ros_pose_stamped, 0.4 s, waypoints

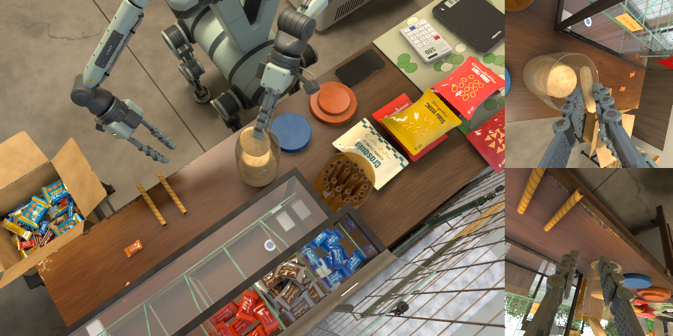R 392 -490 115, 56 30 -78, -53 84 -6, 30. L 528 -283 222, 31 -58 -76, 36 -66 65, 15. Camera 832 -517 1050, -27 18 -94, 59 81 -1
right_pose: {position: {x: 0.3918, y: -0.4898, z: 0.1155}, orientation: {x: -0.272, y: 0.902, z: 0.065, w: 0.328}}
right_gripper: {position: 0.0304}
left_pose: {position: {x: 0.5283, y: -0.2828, z: 0.2218}, orientation: {x: 0.908, y: 0.231, z: 0.083, w: 0.339}}
left_gripper: {position: 0.0145}

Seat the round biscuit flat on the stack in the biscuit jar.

right_pose: {position: {x: 0.3675, y: -0.5140, z: 0.0874}, orientation: {x: -0.135, y: 0.923, z: 0.031, w: 0.358}}
right_gripper: {position: 0.0299}
left_pose: {position: {x: 0.5343, y: -0.2896, z: 0.1775}, orientation: {x: 0.908, y: 0.232, z: 0.085, w: 0.338}}
left_gripper: {position: 0.0126}
